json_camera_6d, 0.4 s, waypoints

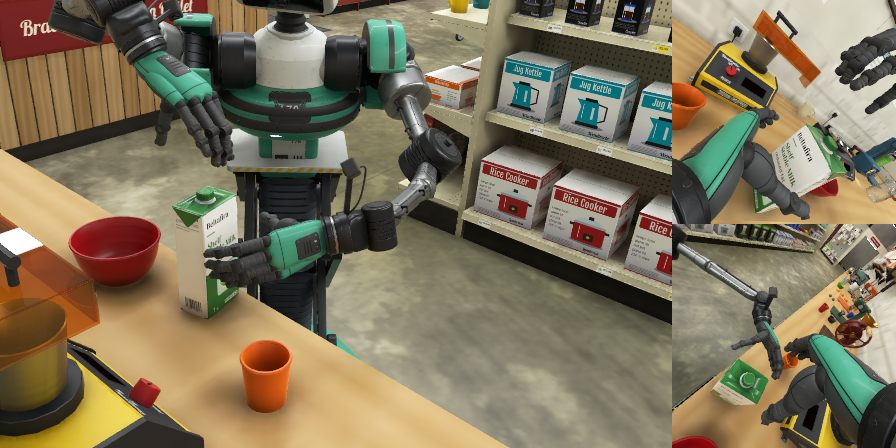R -208 -114 982, -5 88 47, 90 24 -35, 96, tips 15 -10 123, 21 105 124, 4 104 125, -12 105 122, -28 103 103. L -154 18 1044, -88 -8 47, 46 -41 79, 96, tips 15 26 115, 21 -120 115, 3 -121 117, -13 -121 113, -28 -117 92. Camera 670, 5 -88 -48
{"right": {"position": [-0.208, -0.114, 0.982], "rotation": [0.423, -0.413, 0.806, 0.905, 0.239, -0.353], "gripper": 0.096, "thumb": [0.015, -0.010, 0.123], "index": [0.021, 0.105, 0.124], "middle": [0.004, 0.104, 0.125], "ring": [-0.012, 0.105, 0.122], "little": [-0.028, 0.103, 0.103]}, "left": {"position": [-0.154, 0.018, 1.044], "rotation": [-0.134, -0.907, -0.399, 0.458, -0.414, 0.786], "gripper": 0.096, "thumb": [0.015, 0.026, 0.115], "index": [0.021, -0.120, 0.115], "middle": [0.003, -0.121, 0.117], "ring": [-0.013, -0.121, 0.113], "little": [-0.028, -0.117, 0.092]}}

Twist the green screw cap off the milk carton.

{"right": {"position": [-0.207, -0.114, 0.983], "rotation": [0.423, -0.413, 0.807, 0.905, 0.239, -0.353], "gripper": 0.096, "thumb": [0.015, -0.010, 0.123], "index": [0.021, 0.105, 0.124], "middle": [0.004, 0.104, 0.125], "ring": [-0.012, 0.105, 0.122], "little": [-0.028, 0.103, 0.103]}, "left": {"position": [-0.169, 0.012, 1.052], "rotation": [-0.140, -0.905, -0.401, 0.453, -0.419, 0.787], "gripper": 0.096, "thumb": [0.015, 0.024, 0.117], "index": [0.021, -0.118, 0.117], "middle": [0.004, -0.117, 0.119], "ring": [-0.013, -0.118, 0.115], "little": [-0.028, -0.114, 0.095]}}
